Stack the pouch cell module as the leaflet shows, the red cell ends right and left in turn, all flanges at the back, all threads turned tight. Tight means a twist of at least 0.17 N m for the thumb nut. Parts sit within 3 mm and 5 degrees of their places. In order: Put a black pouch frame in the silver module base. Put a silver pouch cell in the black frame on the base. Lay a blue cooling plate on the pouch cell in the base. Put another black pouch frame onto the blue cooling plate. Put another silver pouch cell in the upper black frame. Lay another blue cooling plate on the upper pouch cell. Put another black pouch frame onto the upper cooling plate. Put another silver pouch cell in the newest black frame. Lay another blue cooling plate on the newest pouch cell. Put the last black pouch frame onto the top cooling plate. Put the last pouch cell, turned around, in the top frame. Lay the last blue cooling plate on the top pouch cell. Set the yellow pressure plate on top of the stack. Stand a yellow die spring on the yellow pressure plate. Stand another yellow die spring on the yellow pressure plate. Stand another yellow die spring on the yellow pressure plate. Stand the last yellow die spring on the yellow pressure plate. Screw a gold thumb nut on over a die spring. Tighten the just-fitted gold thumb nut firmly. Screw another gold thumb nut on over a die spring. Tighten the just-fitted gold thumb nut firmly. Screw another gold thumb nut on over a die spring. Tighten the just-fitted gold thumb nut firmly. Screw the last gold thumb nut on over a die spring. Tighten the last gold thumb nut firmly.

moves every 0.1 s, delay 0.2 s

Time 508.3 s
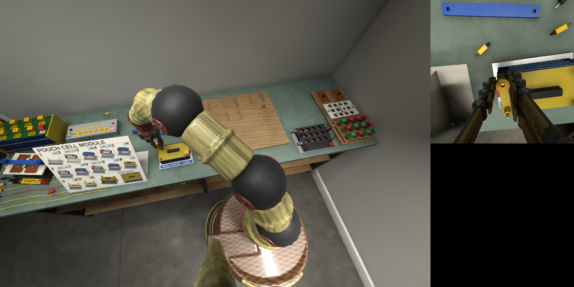C563 R418713353500600500599500489022e479573304

R501498499500560500500
R501498498500560500500
R501498498500560500500
R501498498500560500500
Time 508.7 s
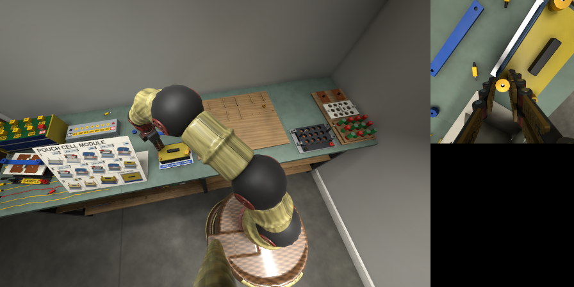C563 R418713353500600500556500417022e479573304

R501498498500561500500
R500498498500561500500
R500498498500560501500
R500498499500560501500
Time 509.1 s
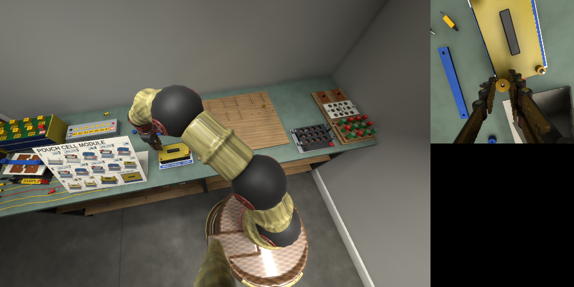C563 R418713353500600500472500404022e479573303

R500498499500560501500
R500498499500560500500
R500498499500560500500
R500498499500560501500
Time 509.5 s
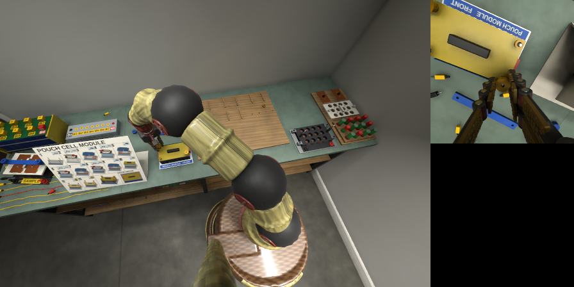C563 R418713353500600500409501459022e479573304

R500498499500560501500
R500498499500556501510
R500498499500536501509
R500498500500514500500
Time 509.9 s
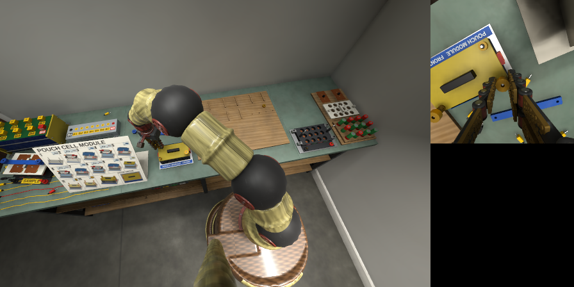C563 R418713353500600500409500541022e479573304

hold
hold
R501498499500500501500
R502498499500496501500
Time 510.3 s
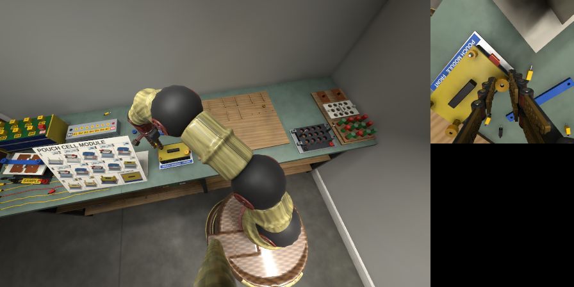C563 R418713353501600500415501552030e479573304

R502498499500477500500
R501498499500456500500
R500498499500444500500
R501498499501442500500
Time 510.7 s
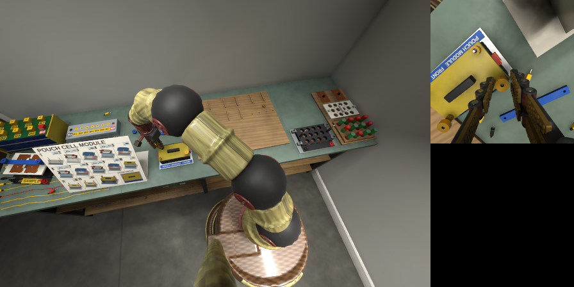C563 R418713353500600500403500523031e479573304

R501498499500442500500
R502498499500442500500
R501498499500442501500
R501498499500442501500
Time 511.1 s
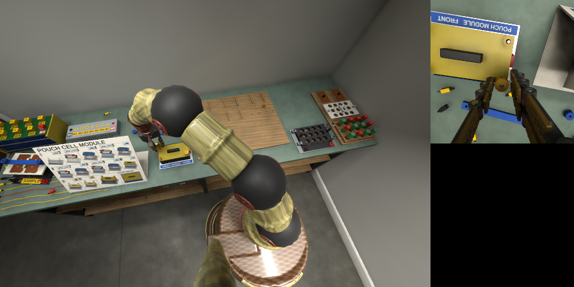C563 R418713353500600500418500443031e479573304

R501498499500442500500
R501498499500442500500
R501498499500442500500
R501498500501442500500
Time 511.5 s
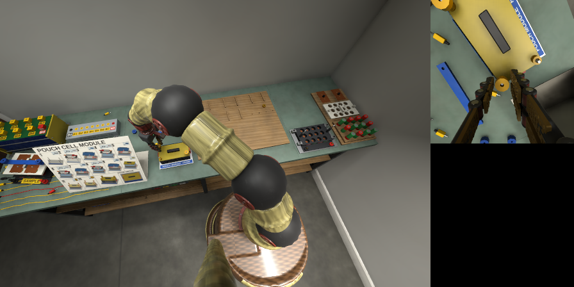C563 R418713353500600500488500401031e479573304

R501498499501442500500
R501498499500443500500
R501498499500443500500
R501498499500442500500
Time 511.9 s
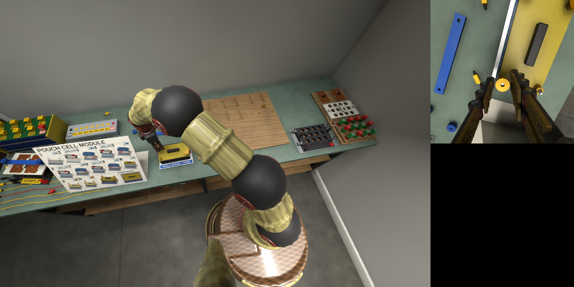C563 R418713353500600500565500424031e479573304

R501498499500442500500
R501498499500442501500
R502498499500442501500
R502498499500446500500
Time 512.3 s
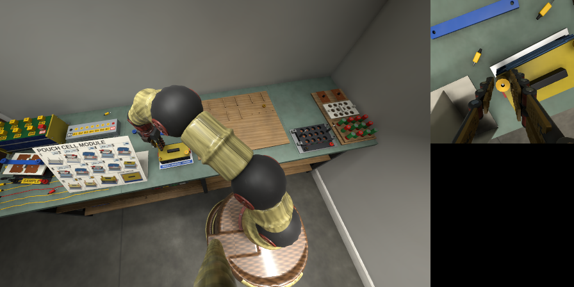C563 R418713353500600500600500498031e479573304

R501498499500465500500
hold
hold
hold
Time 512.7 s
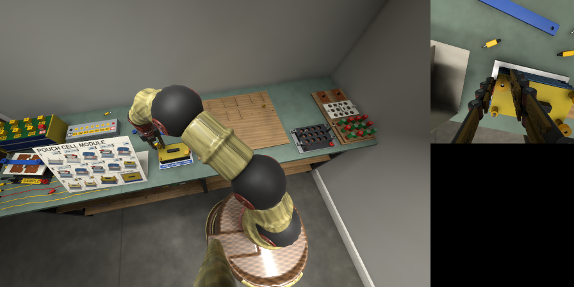C563 R418713353500600500588500548031e479573304

R502498499500500500469
hold
R501498499
hold
hold
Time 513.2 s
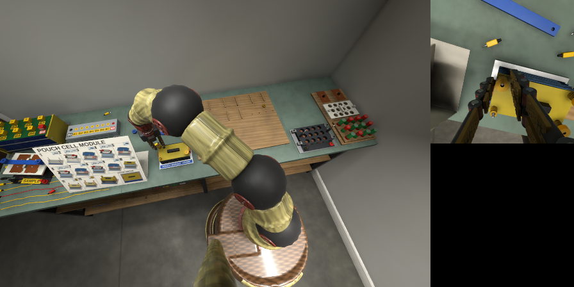C563 R418713353500600500588500548031e479573304

hold
hold
hold
hold
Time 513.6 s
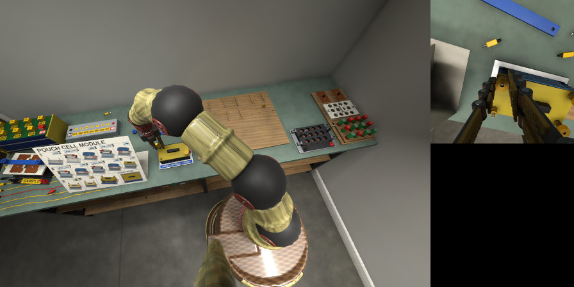C563 R418713353500600500588500548022e479573304

hold
R501498499501512500500
R501498499501532500500
R501498499500546500500
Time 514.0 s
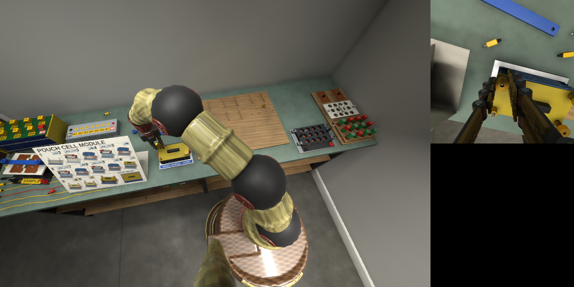C563 R418713353500600500590500543021e479573304

R501498499500551500500
R501498499500552500500
R501498499500552500500
R501498499500552500500
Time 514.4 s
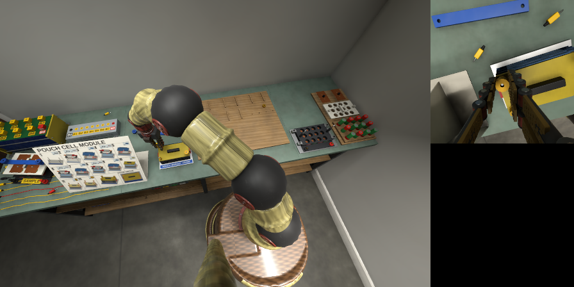C563 R418713353500600500597500474021e479573304

R501498499500553500500
R501498499500553500500
R501498499500553500500
R500498499500552500500
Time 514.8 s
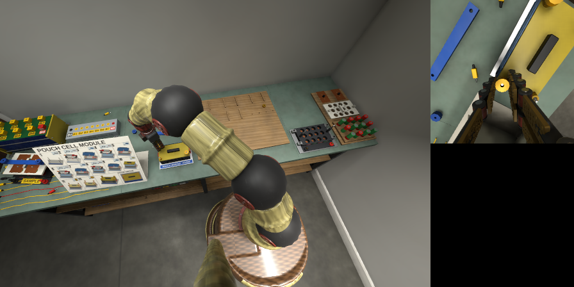C563 R418713353500600500553500415021e479573304

R500498499500552500500
R500498499500550500500
R501498499500544500500
R501498499500540500500
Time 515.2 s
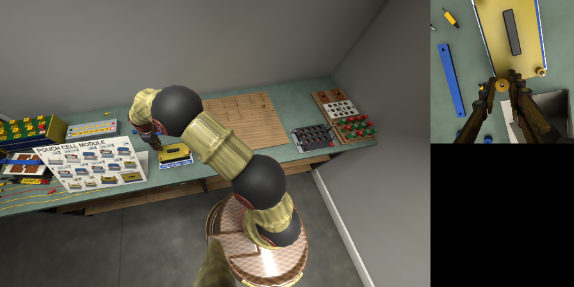C563 R418713353500600500481500402021e479573304

R501498499500539500500
R501498499500533500500
R501498499501523500500
R501498499501516500500
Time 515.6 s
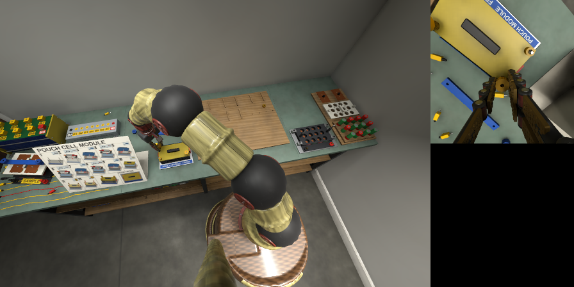C563 R418713353500600500434500425021e479573304

R500498499500513500500
R500498499500513500500
R501498499500513500500
R501498499500513500500
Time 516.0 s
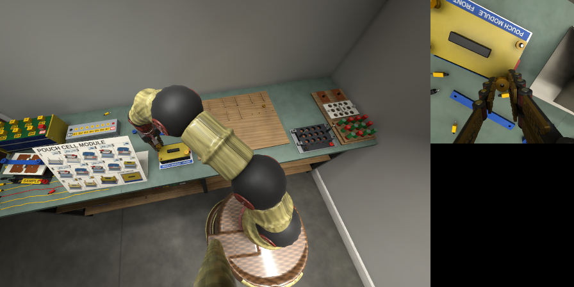C563 R418713353500600500420500440021e479573304

R501498499500513500500
R501498499500513500500
R501498499500513500500
R501498499500513500500
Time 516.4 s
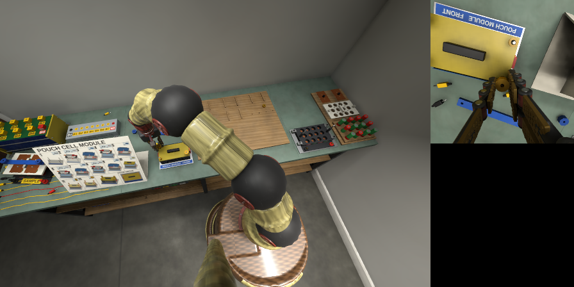C563 R418713353500600500410500456021e479573304

R501498499500513500500
R500498499500513500500
R500498499500513500500
R501498499500514500500
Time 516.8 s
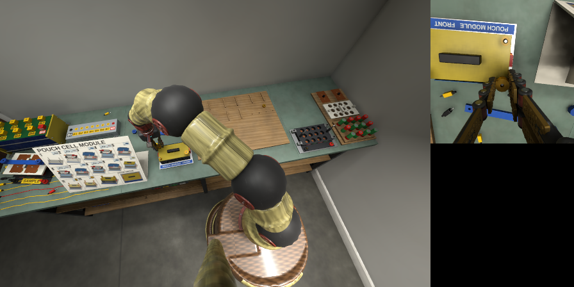C563 R418713353500600500404500473021e479573304

R501498499500514500500
R501498499500513500500
R501498499500513500500
R501498499500513500500
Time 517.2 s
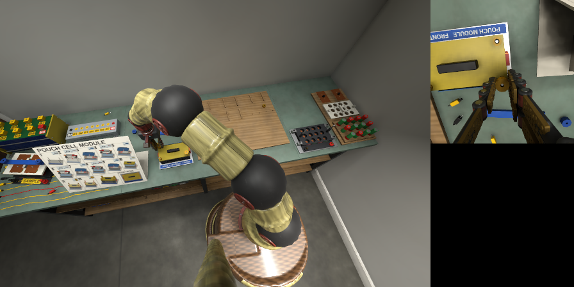C563 R418713353500600500400500491021e479573304

R500498499500513500500
R500498499500513500500
R500498499501514500500
R501498499501514500500
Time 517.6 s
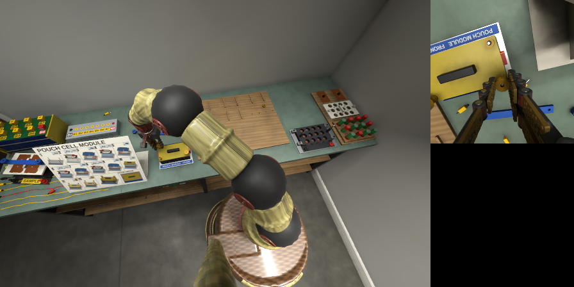C563 R418713353500600500400500509021e479573304

R501498499500513500500
R500498499500518500500
R500498499500528500500
R500498499500528501500
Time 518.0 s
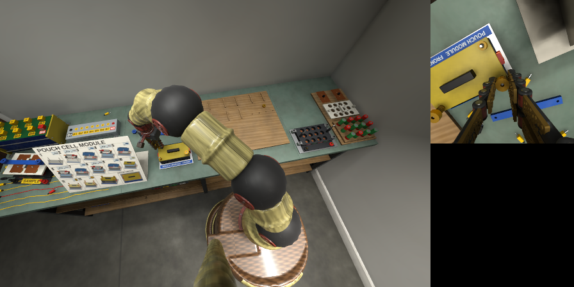C563 R418713353500600500405500530021e479573304

R500498499500516501500
hold
hold
R501498499500500500500
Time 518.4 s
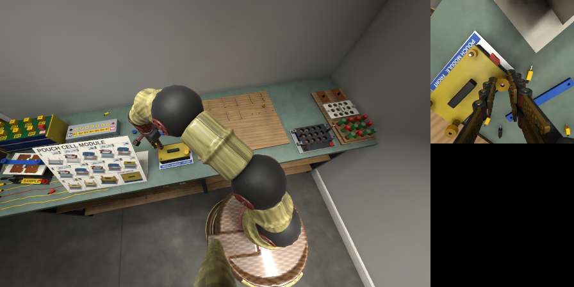C563 R418713353500600500415500552021e479573304

hold
hold
hold
R501498499500500500510
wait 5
R501498499500499500500
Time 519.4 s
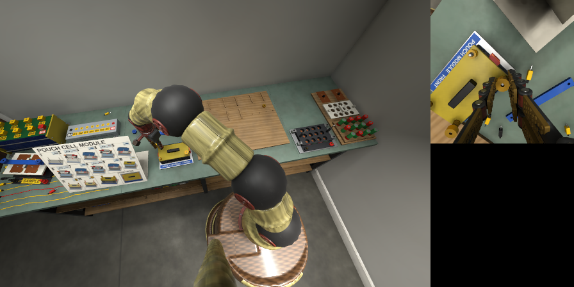C563 R418713353500600500415500552026e479573304

R501498499500482500500
R500498499500459500500
R500498499500445500500
R501498499500442500500
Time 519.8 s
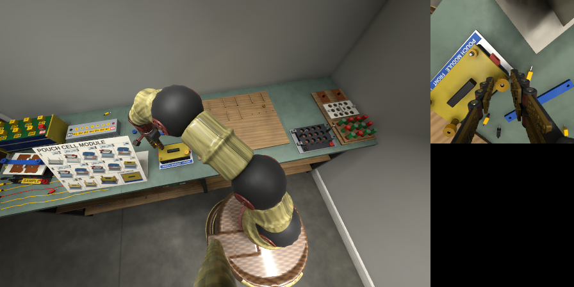C563 R418713353500600500407500537031e479573304

R501498499500441500500
R501498499500441501500
R501498499500442501500
R502498499500442500500
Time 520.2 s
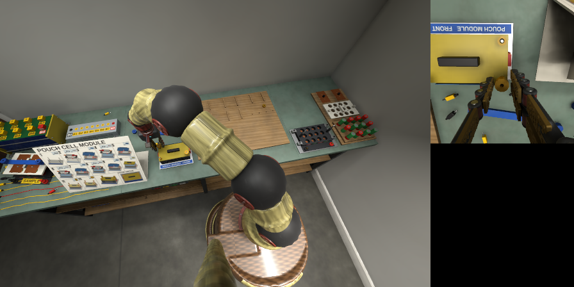C563 R418713353500600500411500455031e479573304

R501498499501441500500
R501498499500441500500
R501498499500442500500
R501498499500442500500
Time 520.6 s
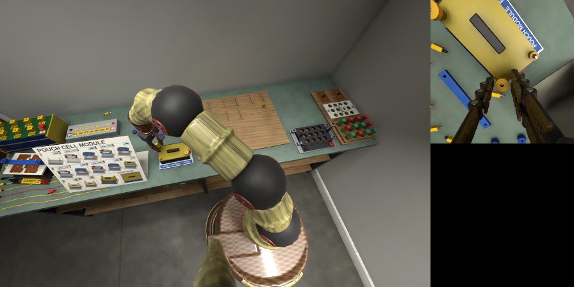C563 R418713353500600500475500403031e479573304

R501498499500441500500
R501498499500443500500
R501498499500461501500
R501498499500483501500
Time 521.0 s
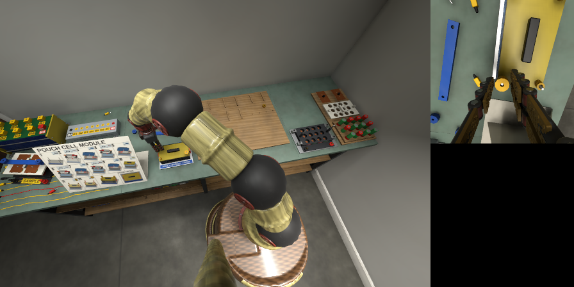C563 R418713353500600500556500417031e479573304

hold
hold
hold
R502498500501500500469
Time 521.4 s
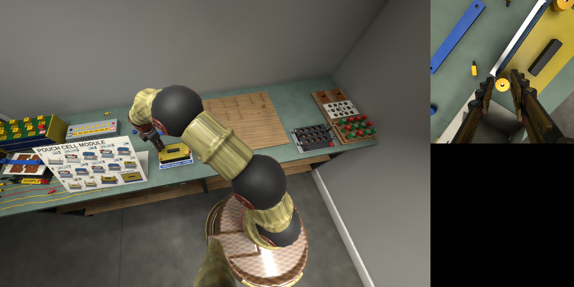C563 R418713353500600500574500433031e479573304

hold
R501498499500500500500
R501498499
hold
hold
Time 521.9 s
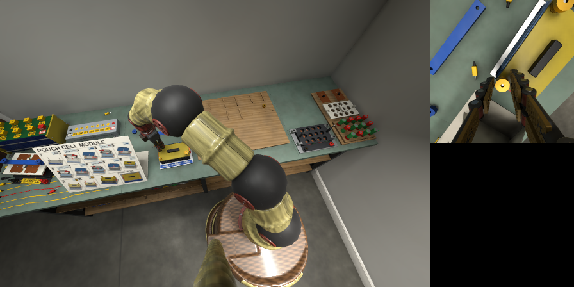C563 R418713353500600500575500433024e479573304

hold
hold
R501498499500503500500
R501498499500515500500
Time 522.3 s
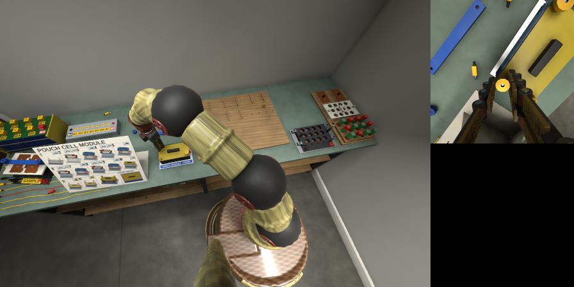C563 R418713353500600500575500433021e479573304

R501498499500529500500
R501498499500536500500
R501498499500536500500
R500498499500528500500
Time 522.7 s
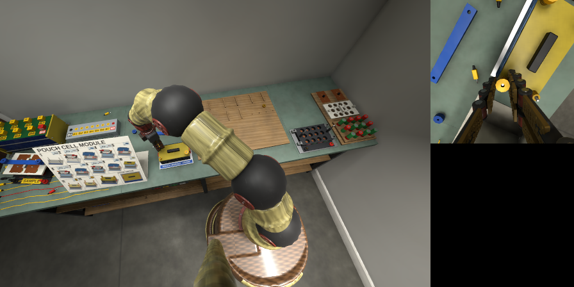C563 R418713353500600500554500416021e479573304

R500498499500519500500
R500498499500514500500
R500498499500513501500
R500498499500513501500
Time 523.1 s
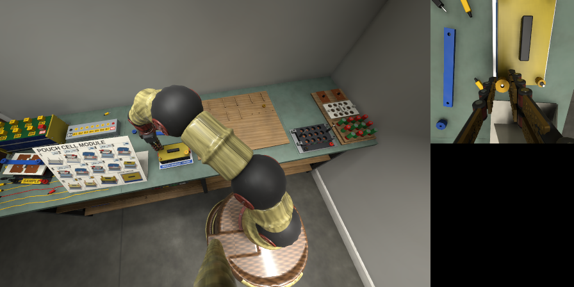C563 R418713353501600500522500402021e479573304

R500498499500514500500
R500498499500513500500
R500498499500513500500
R500498499500513501500
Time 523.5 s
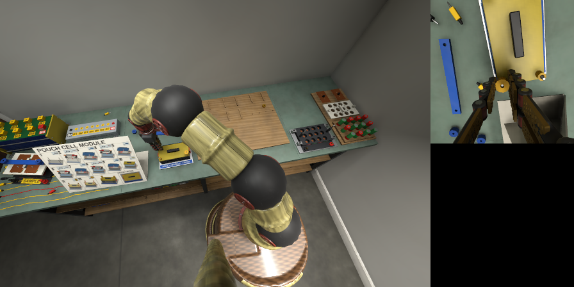C563 R418713353501600500503500400021e479573304

R501498499500499500500
hold
hold
hold
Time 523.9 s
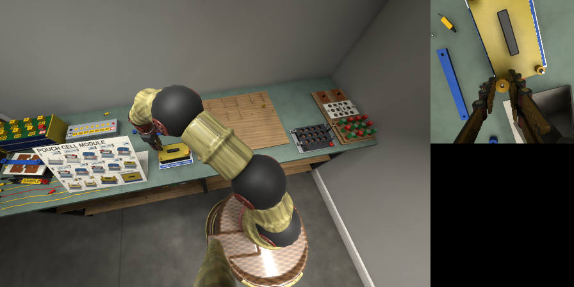C563 R418713353501600500496500400021e479573304

hold
R501498499500499500512
hold
hold
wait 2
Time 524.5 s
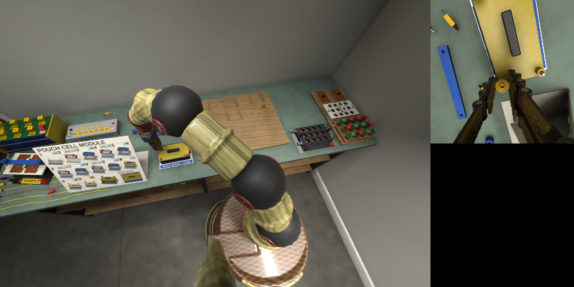C563 R418713353501600500497500400024e479573304

hold
hold
hold
R501490499
R502481499
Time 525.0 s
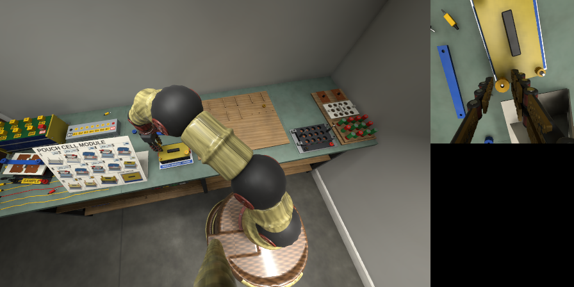C563 R418713353501600500498500400033e479573304

R504470501
R510466503
R520470510500499501500
R533481515
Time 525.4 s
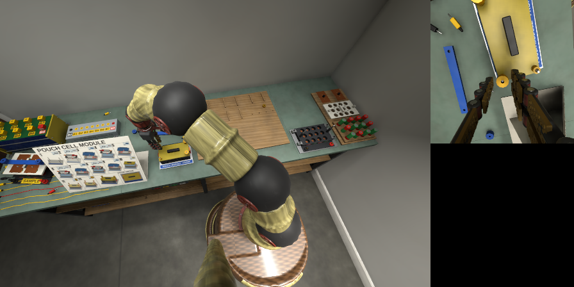C563 R420703354501600500498500400033e483567302

R545491523500498500500
R554496528
R560498531500498499500
R562499531500498499500
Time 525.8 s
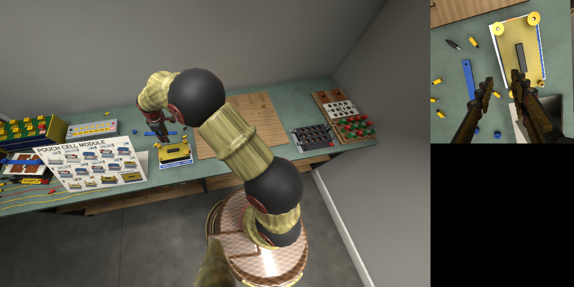C563 R437699363500600500500500400033e493562305

R563498531500497499500
R563498531
R563498532501498500500
R563499532501497500500
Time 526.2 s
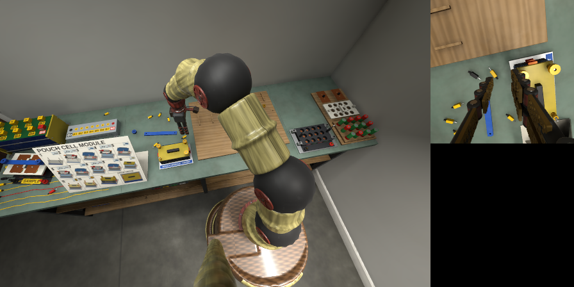C563 R462699376500600499503499400033e505559310

R563499532501497499500
R562499532
R562499532501498499500
R563499532500497499500
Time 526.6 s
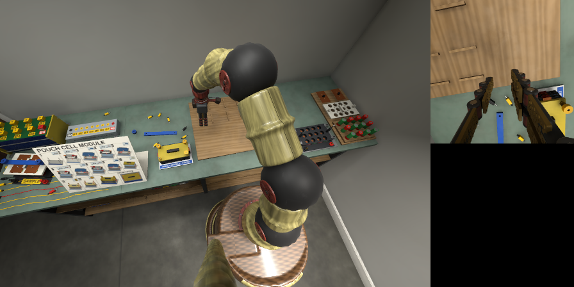C563 R488699389500600499507499400033e517559317

R563499532
R563499532501498499500
R563500532501498499500
R562502532501497499500
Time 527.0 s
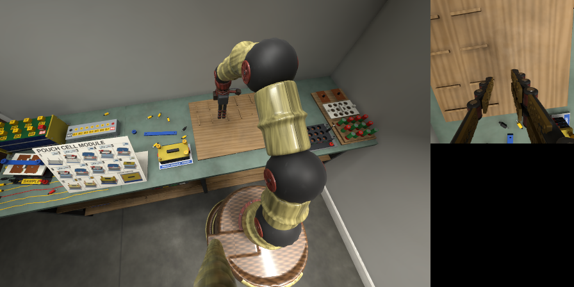C563 R513699402500600499510499401033e529562324

R562506532
R561510532501498499500
R561515531501498500500
R560519531501497500500
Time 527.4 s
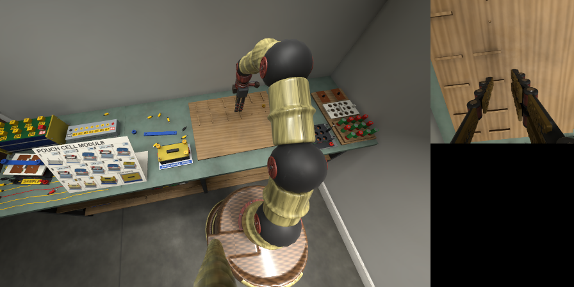C563 R539702416500600499513499401033e541569332

R559522531
R558523530501498499500
R555523529501498499500
R551521526501498499500
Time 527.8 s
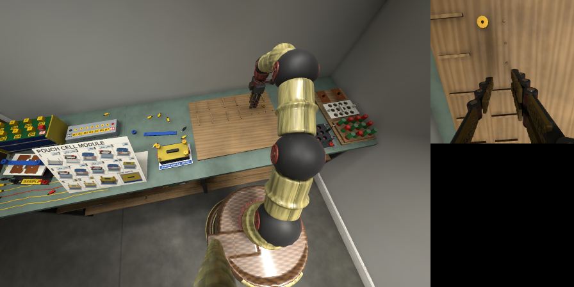C563 R563711428499600499517499401033e553582342

R542518522502498499500
R533515517
R519513510
R507512504
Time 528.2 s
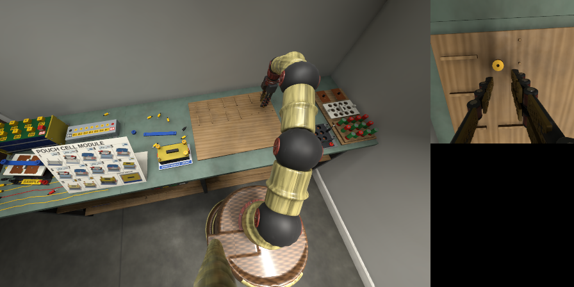C564 R581719437499600500519500402033e563596348

R500506501
hold
R499498499500500500500
hold
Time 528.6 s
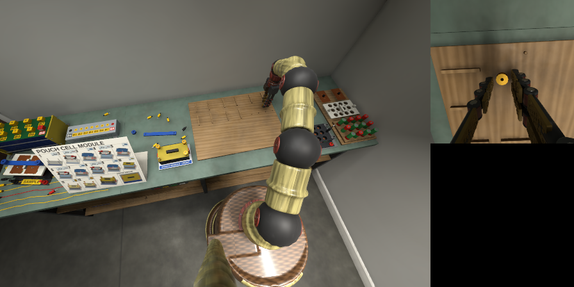C564 R583723439500600500519500402033e564599350

hold
R499498499
hold
R498498498
R497498498
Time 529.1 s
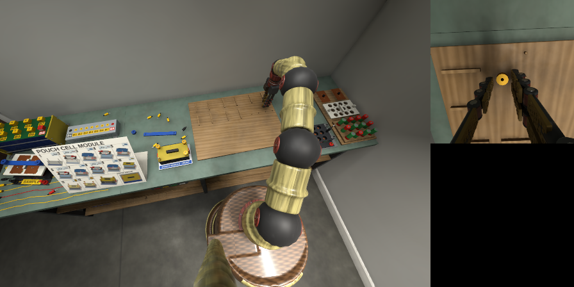C564 R583723439499600500519500402033e564600350

hold
hold
hold
R499503499
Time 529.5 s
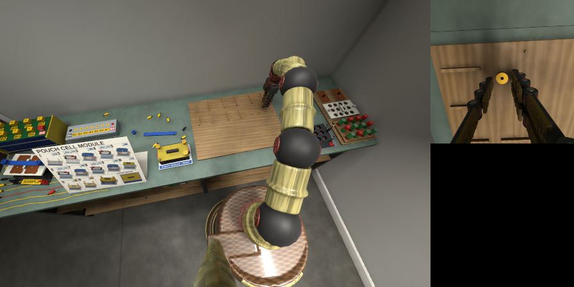C564 R583723439500600500519500402033e564600350

R499509499
R500512499
R500510499
R500505499
R499501498
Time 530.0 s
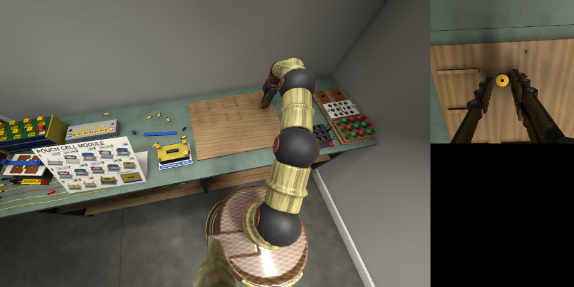C564 R583727439499600499519500402033e564603351

hold
hold
hold
R499498499501500500485
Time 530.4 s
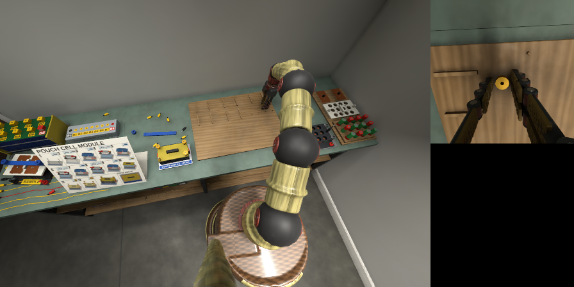C563 R583729439499600500519500402033e564603351

hold
hold
hold
hold
